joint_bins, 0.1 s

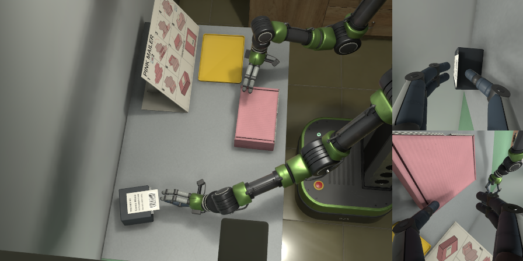R joints -13 8 110 8 -113 -60, 515 -7 140, 18 73 -66, 13 65 75, 69, tips 0 -44 145, 12 43 147, -12 43 146. L joints 26 28 52 32 -44 -47, 782 439 78, 99 -9 -8, -8 1 -100, 28, tips 0 23 146, 12 -22 147, -12 -23 147. Torso joints 617. Base. Camera 518 962 1831, 10 -41 -91, -99 -10 -6

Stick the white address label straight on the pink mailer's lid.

128 128 128 128 128 128 140 128 128 128 128 128 128 128 128 128 128 136 115 132 133 124 38 128 128 128 128 129 128 128 129 128 128 128 128 128
